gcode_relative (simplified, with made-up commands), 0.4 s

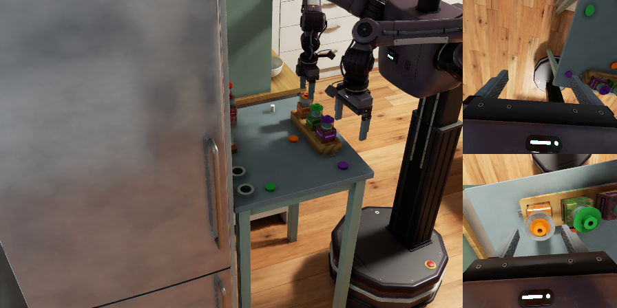R 327 -266 1019, 0 0 -100, 18 98 0, 74. L 488 216 1195, 0 0 -100, 0 -100 0, 110. Base. Camera 1314 1222 2058, -32 -73 -60, -91 42 -3

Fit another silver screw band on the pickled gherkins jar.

T1 G91 G1 X35.8 Y17.1 Z2.6 A0.2 B1.9 C12.1 S74.5
